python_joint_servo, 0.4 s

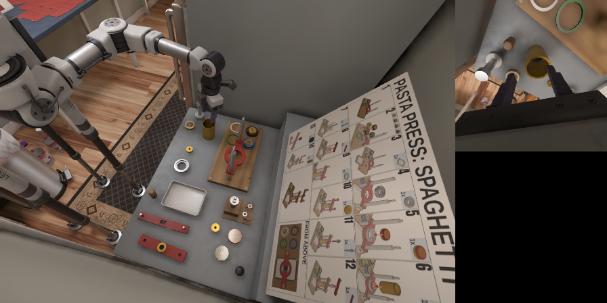R joints -88 91 89 100 85 93 120, 637 303 119, -6 -6 -100, 74 -67 0, 58. Torso joints 608. Camera 834 -251 753, -10 54 -84, 96 27 6
arm.servo_j([-1.530, 1.595, 1.560, 1.745, 1.478, 1.620, 2.094])
arm.gripper.move(0.058)
torso.move(0.608)

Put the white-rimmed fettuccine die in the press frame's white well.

arm.servo_j([-1.790, 1.544, 1.622, 2.014, 1.604, 1.554, 2.087])
torso.move(0.609)
